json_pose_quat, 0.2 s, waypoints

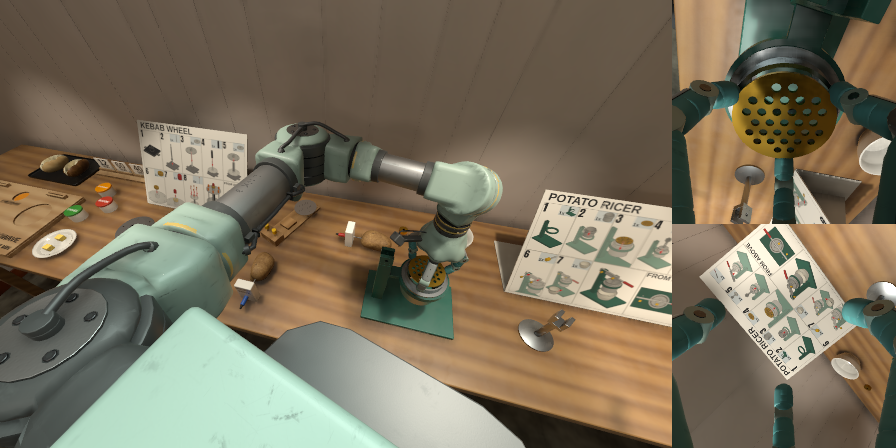R 434 -448 380, 70 -11 -71, -30 85 -43, 98, tips 0 -57 147, 49 28 147, -50 28 147. L 456 9 183, 0 0 -100, 48 88 0, 77, tips 0 46 147, 40 -22 147, -41 -23 147. Base. Head 30 49. Camera 93 37 684, 57 33 -75, 50 -87 0
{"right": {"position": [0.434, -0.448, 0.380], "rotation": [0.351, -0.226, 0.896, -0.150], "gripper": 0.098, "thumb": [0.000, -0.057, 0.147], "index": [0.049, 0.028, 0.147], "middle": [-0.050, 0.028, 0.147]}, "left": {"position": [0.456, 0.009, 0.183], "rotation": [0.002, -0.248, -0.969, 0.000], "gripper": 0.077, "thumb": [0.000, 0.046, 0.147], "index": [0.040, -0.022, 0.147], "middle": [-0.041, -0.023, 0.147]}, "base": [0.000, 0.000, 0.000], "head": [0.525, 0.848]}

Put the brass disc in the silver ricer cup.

{"right": {"position": [0.440, -0.439, 0.377], "rotation": [0.349, -0.225, 0.897, -0.151], "gripper": 0.087, "thumb": [0.000, -0.054, 0.147], "index": [0.045, 0.026, 0.147], "middle": [-0.045, 0.026, 0.147]}, "left": {"position": [0.456, 0.009, 0.184], "gripper": 0.063, "index": [0.039, -0.021, 0.147], "middle": [-0.040, -0.022, 0.147]}}
